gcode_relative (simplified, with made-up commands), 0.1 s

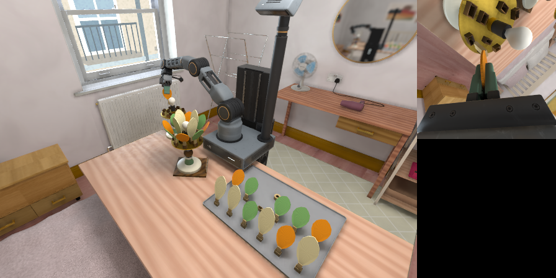R 131 -511 1089, 40 42 -82, 26 80 54, 2. Base. Camera 859 657 1573, -58 -61 -54, -72 70 -1

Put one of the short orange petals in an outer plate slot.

G91 G1 X0.0 Y0.0 Z0.0 A0.0 B0.0 C0.0 S3.0
